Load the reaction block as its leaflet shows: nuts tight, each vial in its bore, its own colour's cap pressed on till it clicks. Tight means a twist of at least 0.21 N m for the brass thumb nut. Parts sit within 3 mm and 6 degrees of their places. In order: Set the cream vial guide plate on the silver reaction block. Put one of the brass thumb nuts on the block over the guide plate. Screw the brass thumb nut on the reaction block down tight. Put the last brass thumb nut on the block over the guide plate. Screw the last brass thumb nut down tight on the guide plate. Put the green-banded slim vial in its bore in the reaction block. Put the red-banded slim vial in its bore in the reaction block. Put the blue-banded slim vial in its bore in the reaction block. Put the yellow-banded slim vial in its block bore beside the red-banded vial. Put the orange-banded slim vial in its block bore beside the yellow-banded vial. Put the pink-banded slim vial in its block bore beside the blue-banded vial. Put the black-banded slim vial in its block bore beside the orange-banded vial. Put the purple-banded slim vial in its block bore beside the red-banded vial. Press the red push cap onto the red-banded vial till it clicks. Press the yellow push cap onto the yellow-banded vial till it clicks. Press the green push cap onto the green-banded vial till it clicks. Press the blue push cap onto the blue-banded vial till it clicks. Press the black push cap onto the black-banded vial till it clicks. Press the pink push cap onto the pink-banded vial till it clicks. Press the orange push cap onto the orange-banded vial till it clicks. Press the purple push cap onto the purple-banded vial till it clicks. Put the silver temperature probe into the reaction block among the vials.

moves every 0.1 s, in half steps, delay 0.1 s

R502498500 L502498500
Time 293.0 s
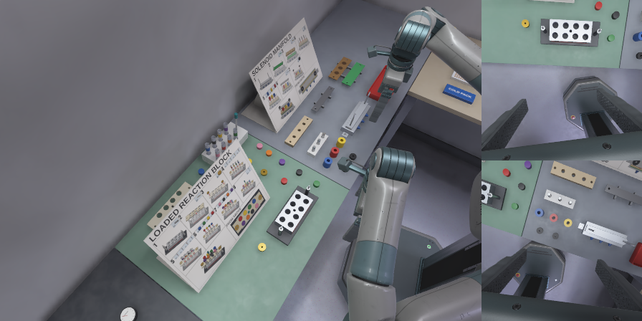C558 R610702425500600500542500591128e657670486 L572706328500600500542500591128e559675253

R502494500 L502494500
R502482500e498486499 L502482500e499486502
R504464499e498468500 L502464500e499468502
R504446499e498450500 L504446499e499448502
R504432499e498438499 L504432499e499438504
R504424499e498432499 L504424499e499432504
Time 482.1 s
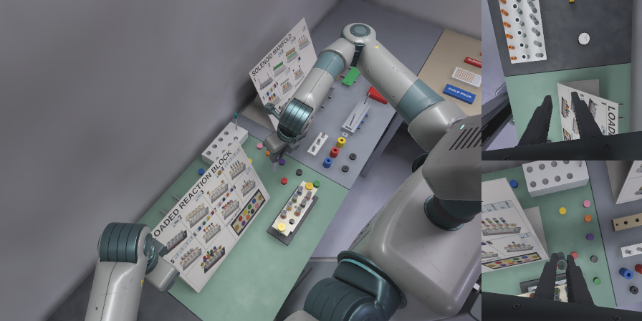C558 R526723382489598515583500556016e580655443 L447696287500600501417500556036e451639202

R546500352499492499500e383498434
R543500352499492499500
R543500355499490499500
R540500366
R536498385499492499500
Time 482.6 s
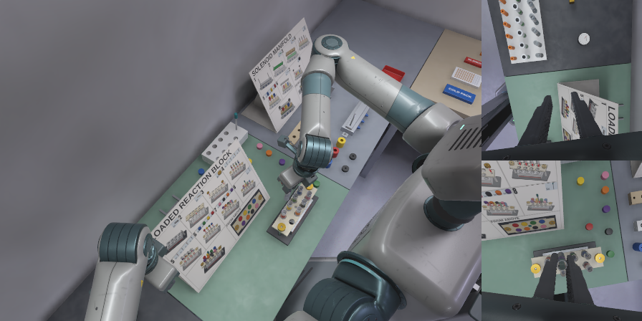C558 R533723354489598514580500560016e556655428 L447696287500600501417500556036e451639202

R526498422
hold
hold
hold
hold
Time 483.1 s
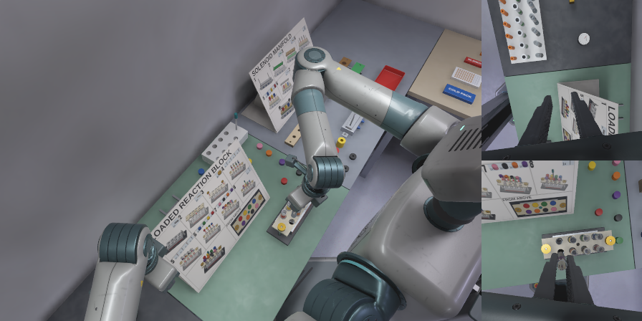C558 R536723345490599514578500562016e548656420 L447696287500600501417500556036e451639203

hold
hold
hold
hold
R501500499
hold
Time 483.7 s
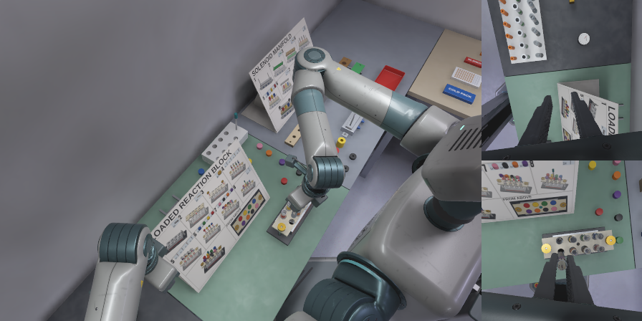C558 R536723344489599513578500562016e548656420 L447696287500600501417500556036e451639202

hold
hold
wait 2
R504526501
R504554501
R507578501
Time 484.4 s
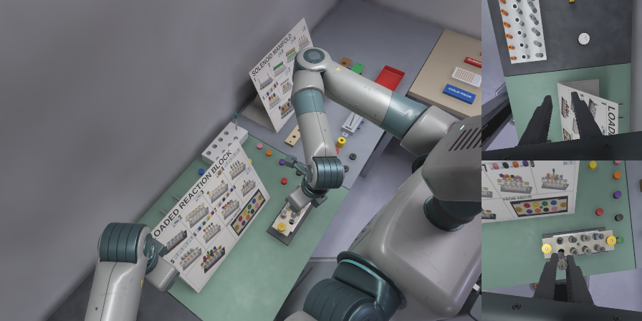C558 R536725344490599514578500562016e548659420 L447696287500600501417500556036e451639202

R506586500
R506582500
R503578500
R503574500
R503570500
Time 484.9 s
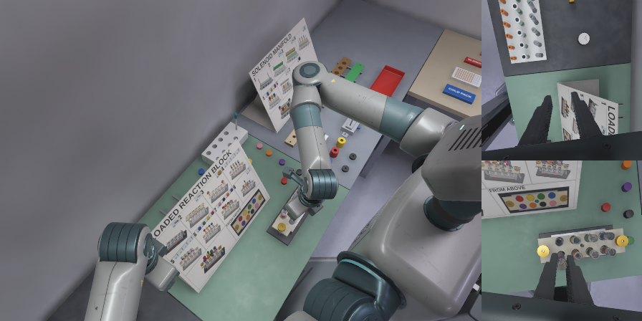C558 R536741344490599514578500562016e549672419 L447696287500600501417500556036e451639202

R504560501
R506548500
R504530499
hold
hold
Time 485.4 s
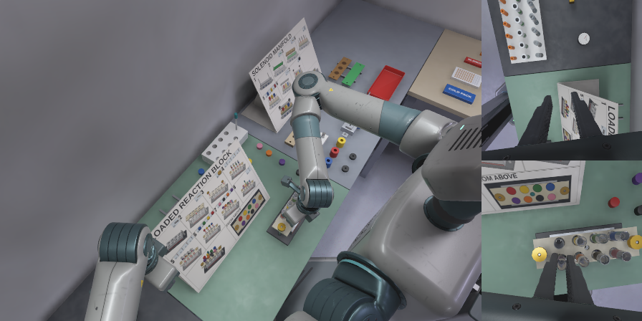C558 R536751344490599514578500562016e551679419 L447696287500600501417500556036e451639202

hold
hold
R501500501500500500515
R501500501500500500508
hold
hold
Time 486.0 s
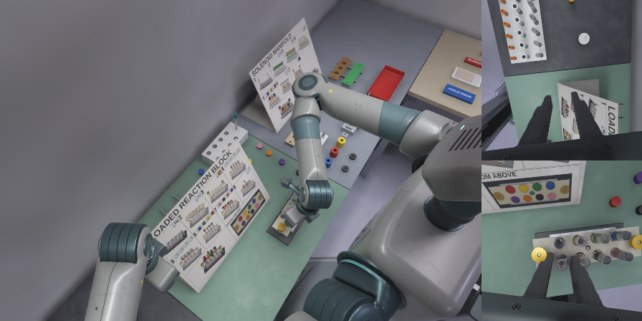C558 R536752344490599514578500562024e551679419 L447696287500600501417500556036e451639202

R503484500
R503456500
R503422500
R504392501
R505382518497506500503
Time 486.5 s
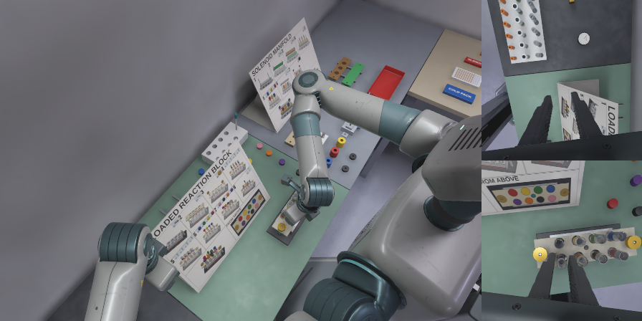C558 R536745344490599513578500562024e549672420 L447696287500600501417500556036e451639202

R505388547496516499500
R505414581493526496507
R504448610490534493500
R503474629487540493504e646476605
R503490637487542493500
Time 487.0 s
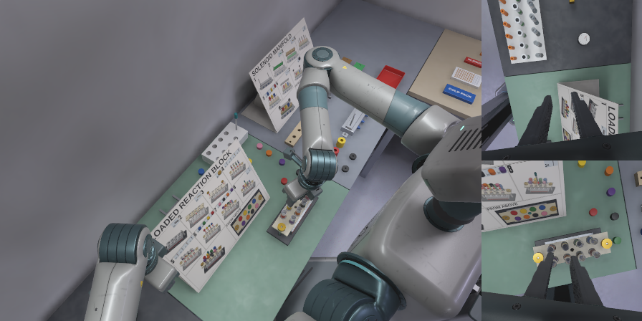C558 R536728357493599511586500551035e565660434 L447696287500600501417500556036e451639203

R502496639489544495505
R502500639487544496500
R502516630489540497500
R503544617489536497500
R503578589493528499500
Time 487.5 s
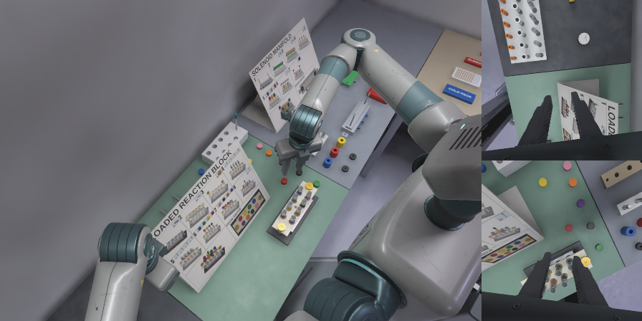C558 R536728383499600503597500525040e593662447 L447696287500600501417500556036e451639202

R504608557
R502628527500508500505
R502636510
R501632501e507578487
R503618500501500501497e507568487
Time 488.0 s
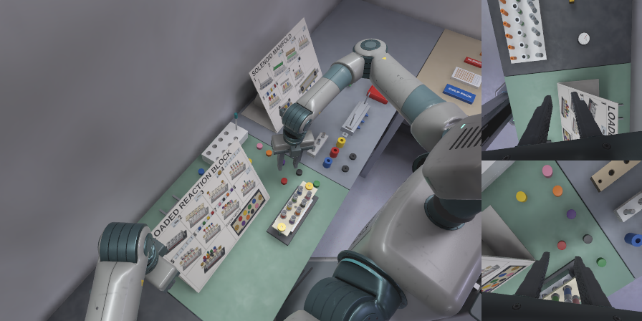C558 R536750392500600500599500515045e600677447 L447696287500600501417500556036e451639202

R503590500e504548490
R504554499
hold
hold
hold
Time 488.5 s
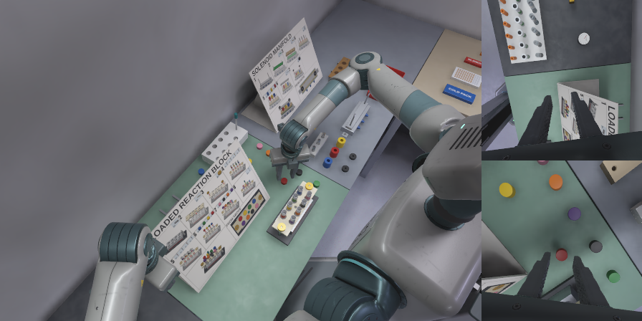C558 R536764392500600500599500515042e600683446 L447696287500600501417500556036e451639202

hold
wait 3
R501516504
R502532507
R502544507
R501544504
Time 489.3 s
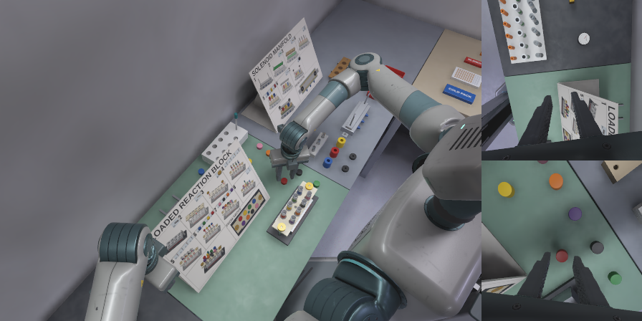C558 R536767392500600500599500515042e601685445 L447696287500600501417500556036e451639202

R501532501499500501500
hold
R503506500
hold
hold
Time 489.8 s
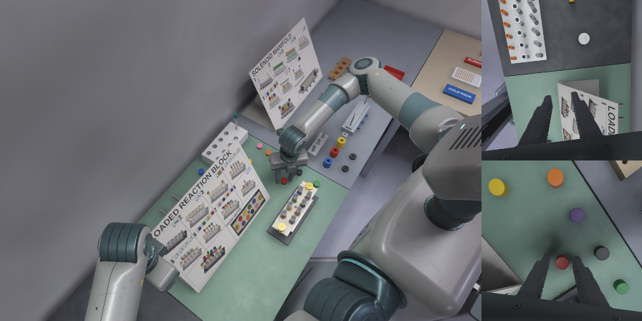C558 R536772393499600500599501515042e601687445 L447696287500600501417500556036e451639202

hold
R503498500500500500460
R503498500500500500460
R503498500500500500460
hold
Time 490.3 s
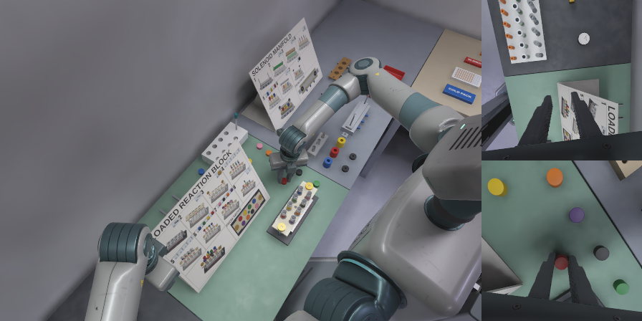C558 R536772393500600500599501515024e602687445 L447696287500600501417500556036e451639202

R503494500
R503468500
R501436499
R501398490500502500500
R500376475
R495374448500506500500
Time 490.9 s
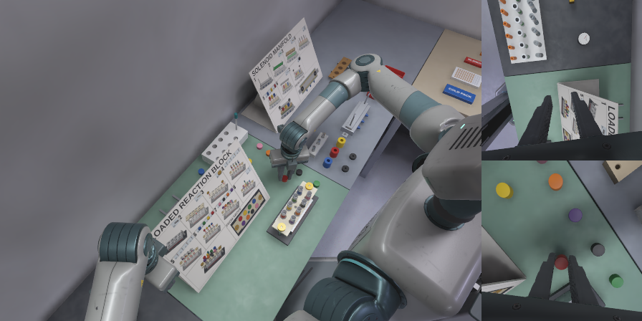C558 R536762392499600500599501515024e600681446 L447696287500600501417500556036e451639202

R492386420500508500500
R488410391499512499500e398466473
R485430372499514499500e378476459
R484448359499514499500
R482458357500514500500
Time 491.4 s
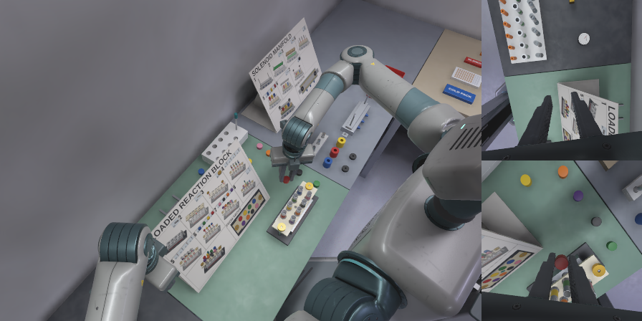C558 R533743375499600500600501508024e582674441 L447696287500600501417500556036e451639202

R487466367500514500500
R490472387500512500500
R495480422
hold
hold
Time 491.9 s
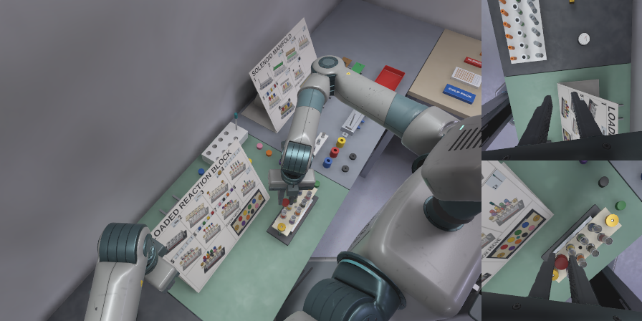C558 R530737352500600500600500500024e562674430 L447696287500600501417500556036e451639202

hold
hold
R501498499
hold
hold
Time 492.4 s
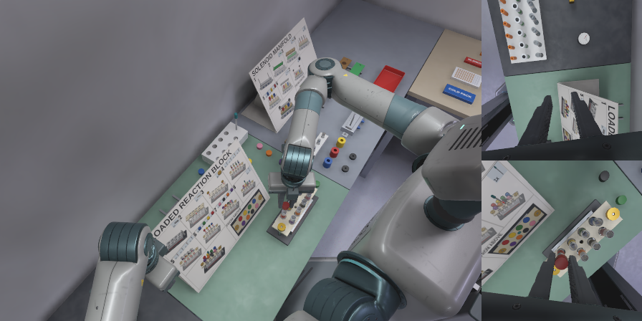C558 R530737351500600500600500500024e562674430 L447696287500600501417500556036e451639202

R503514494
R501530490
R503538489
R503536491
R503532497
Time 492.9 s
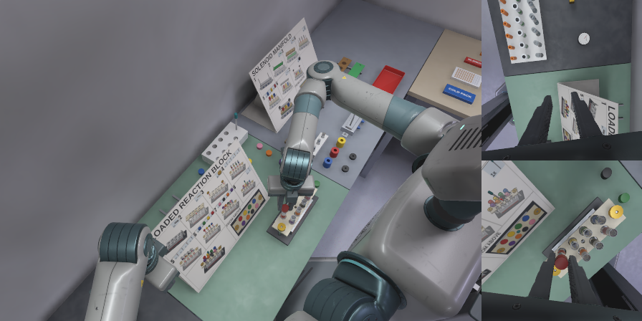C558 R530741350500600500600500500024e561678428 L447696287500600501417500556036e451639202

R503528500
R503526500
R503524500
R503518500
R503508500
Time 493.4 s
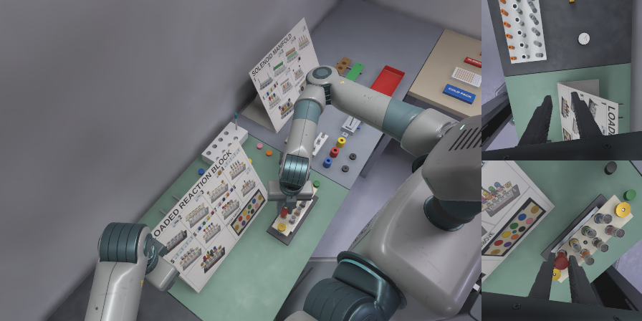C558 R530746350500600500600500500024e562681428 L447696287500600501417500556036e451639202

R503496500
R503484500
R501480501
hold
hold
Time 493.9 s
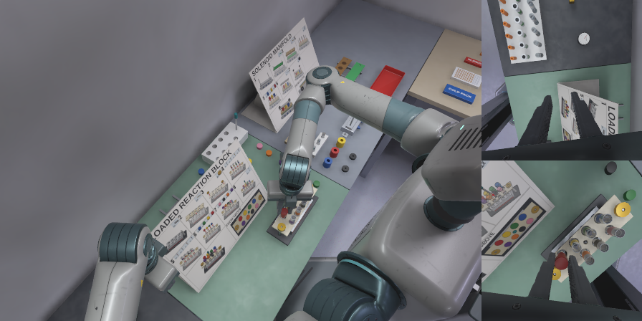C558 R530744350500600500600500500024e561680428 L447696287500600501417500556036e451639202

hold
hold
hold
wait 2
R503508500
R504514499
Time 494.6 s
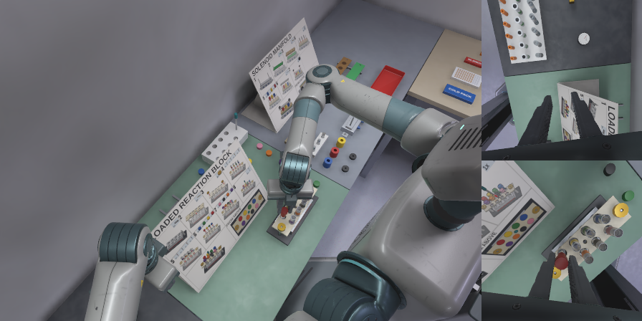C558 R530744350500600500600500500024e561679428 L447696287500600501417500556036e451639202

R504514499
R503508500500500500514
R503502500500500500505
R503500500
hold
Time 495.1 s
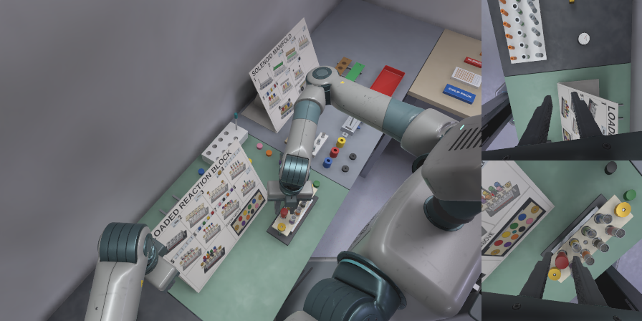C558 R530746350500600500600500500029e562681428 L447696287500600501417500556036e451639202

R503494500
R501468504500502500500
R502440513500508500500
R502426538500520500500
R504430565500534500505
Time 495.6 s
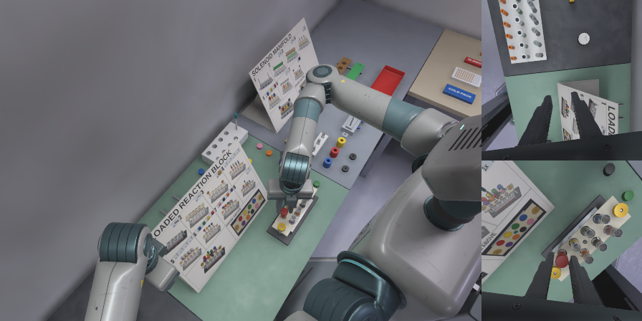C558 R529741351500600500600500498029e562676430 L447696287500600501417500556036e451639202

R504452585500544500500
R504474596500552500500
R499488599500554500500
R494496598500554500500
R487498596500554500500
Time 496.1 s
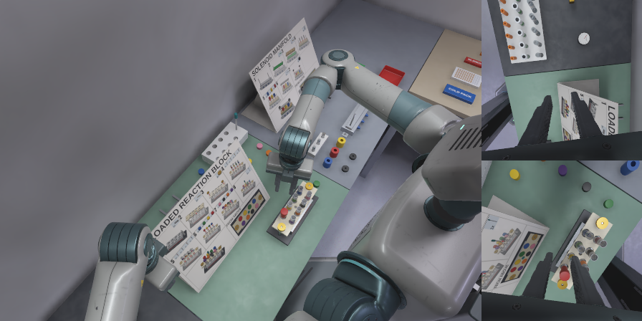C558 R529733367500600500595500468034e576672439 L448696287500600501417500556036e451639202

R484498594500554500505
R479498594501554501500
R476498591501554501500e546492519
R469498590501554501500e536490515
R463498587501554501500e526490511
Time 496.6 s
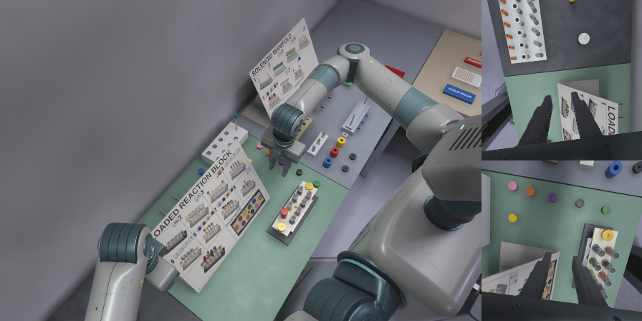C558 R525733385500600499577500436039e587671444 L447696287500600501417500556036e451639202

R457498584501554501500
R453498580500554500500
R447498580500554500500
R443500579500554500505
R437502576501554501500
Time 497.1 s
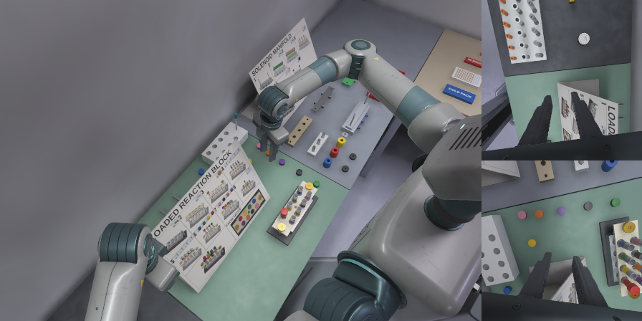C558 R516733401500600499549499413039e589670445 L447696287500600501417500556036e451639202

R436512572501552501500
R440542562501548501500
R450578552501540501500
R468614536501526501500
R483634520501514501503
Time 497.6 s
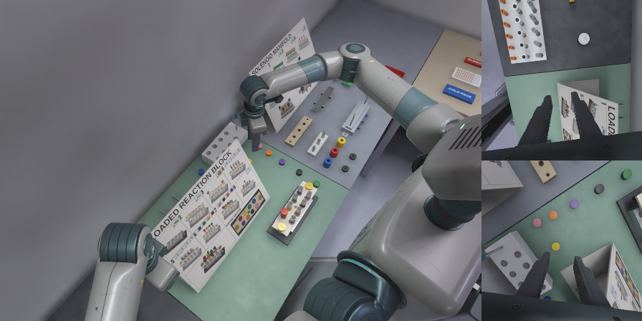C558 R504740414500600499519499402044e584675442 L447696287500600501417500556036e451639202

R494634509
R501618501503500503495
R503580497
R504544499
R503516500501500501500
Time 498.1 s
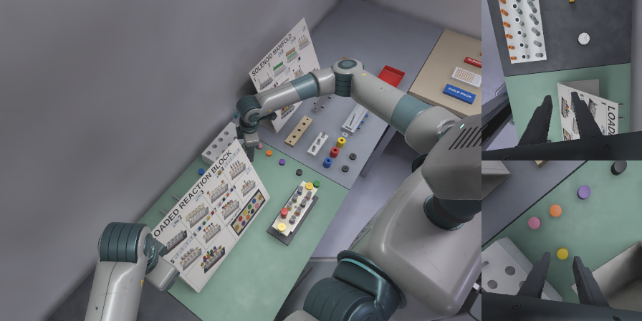C558 R502763415500600500515500401042e584686439 L447696287500600501417500556036e451639202

hold
R503500500
hold
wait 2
R500514497
R499530496
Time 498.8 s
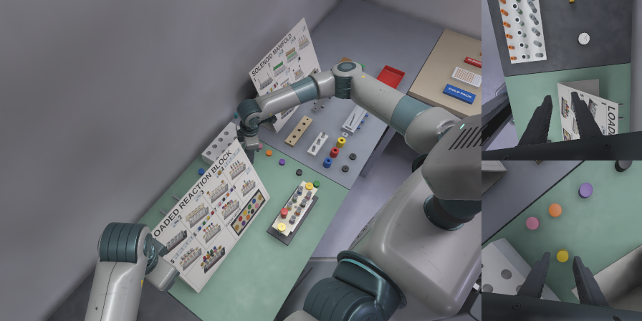C558 R502764415500600500515500401042e584686439 L447696287500600501417500556036e451639202

R499544496
R500544497
R501532499
hold
hold
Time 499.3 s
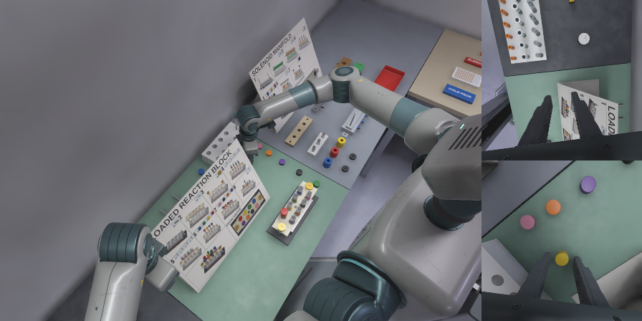C558 R502771415500600500515500401042e583690437 L447696287500600501417500556036e451639202

hold
hold
R503498500500500500460
R503498500500500500460
R503498500500500500460
R503498500500500500490
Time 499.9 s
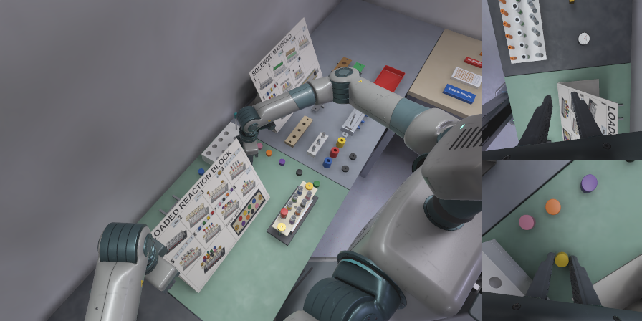C558 R502772415500600500515500401024e583690437 L447696287500600501417500556036e451639202

R503492500500500500490
R503464500500500500490
R503430500
R503392500
R504368499
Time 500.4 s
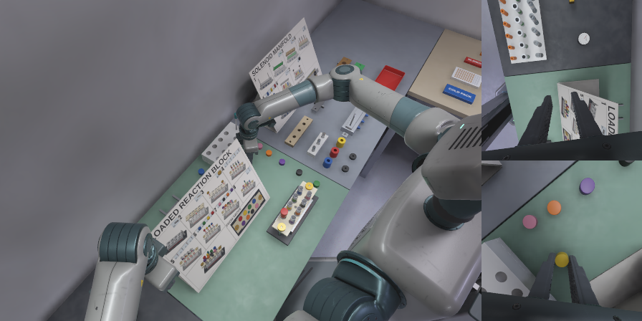C558 R502764415500600500515500401024e583686439 L447696287500600501417500556036e451639202

R503352500
R507354493e496416518
R525382463499496499500e500438514
R546418427499494499500e504462510
R565456396499492499500e504488504
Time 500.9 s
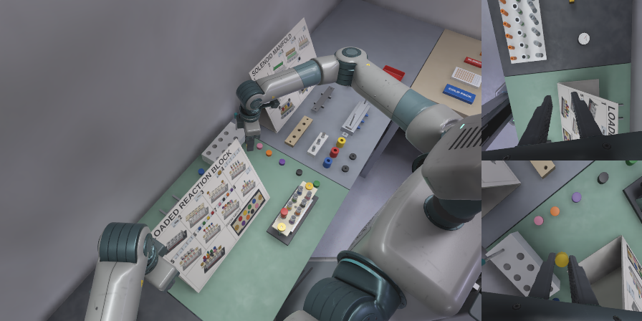C558 R504739410499600500516500401024e584673443 L447696287500600501417500556036e451639202

R575480380500490500500
R579492370499490499500
R581498367499490499500
R581500364499490499500
R583502366499490499500
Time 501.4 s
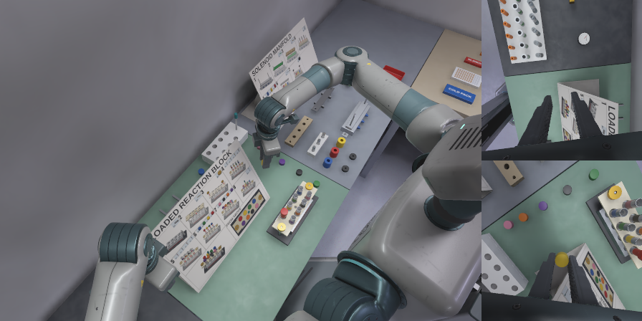C558 R518736387499600501522501403024e583674442 L447696287500600501417500556036e451639202

R581502364499490499500
R581500367499490499500
R576500376499490499500
R568500390499490499500e439518460
R550500423e456512471
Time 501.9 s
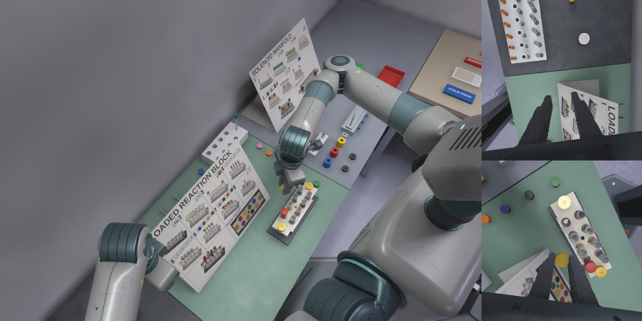C558 R533737362499600501529501404024e573679436 L447696287500600501417500556036e451639202

R529500456e474504483
hold
hold
hold
hold
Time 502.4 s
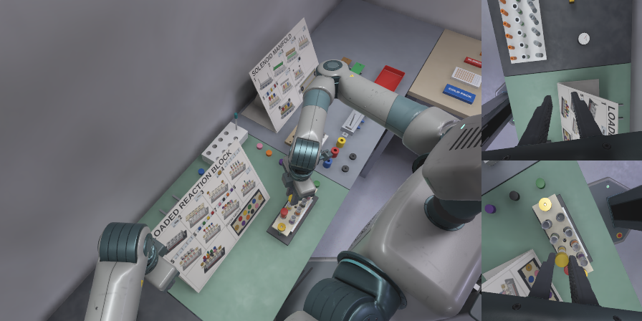C558 R536737357500600500531500405024e569679434 L447696287500600501417500556036e451639202

R500514497
R499528496
R499536496
R500536497
R501530499
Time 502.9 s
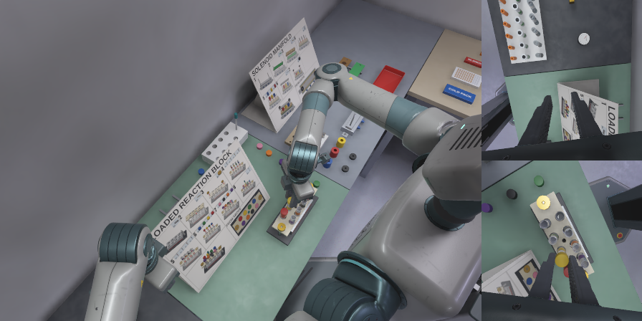C558 R535741356500600500531500405024e570683433 L447696287500600501417500556036e451639202

R501528501
R503526500
R503524500
R503518500
R503510500
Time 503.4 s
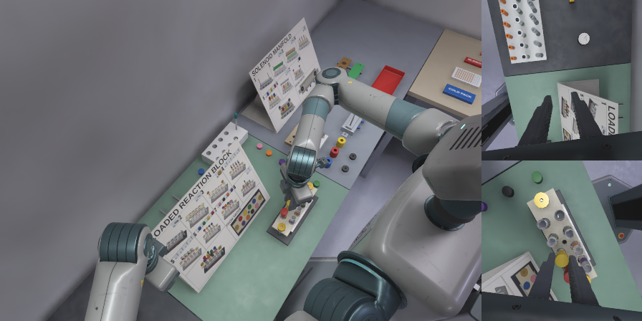C558 R535746356500600500531500405024e571686432 L447696287500600501417500556036e451639202

R503496500
R503484500
R503482500
R503482500
hold
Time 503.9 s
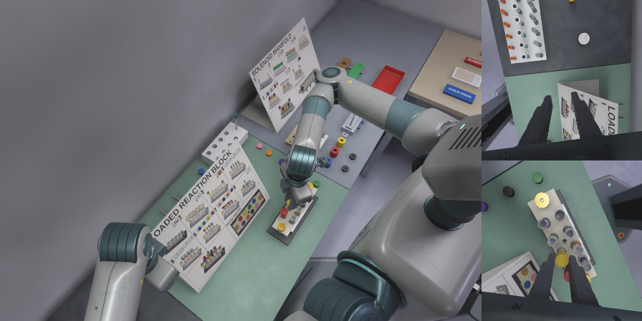C558 R535744356500600500531500405024e570685433 L447696287500600501417500556036e451639202

hold
hold
hold
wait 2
R503506500
R503514500
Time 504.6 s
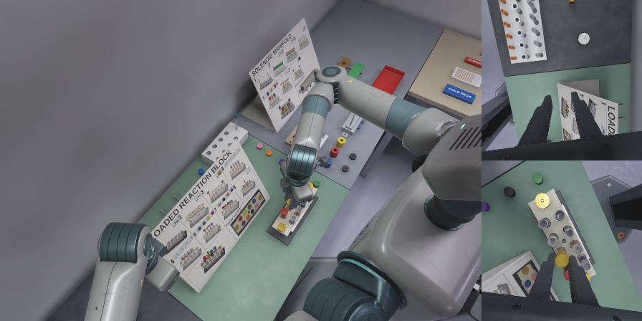C558 R535744356500600500531500405024e570684433 L447696287500600501417500556036e451639202

R503514500
R503510500500500500514 L509500506
R503502500500500500504 L533508526499504501500
R504496501 L560520553499508501504e475458554
R506468503 L587530576499512501500e466438581
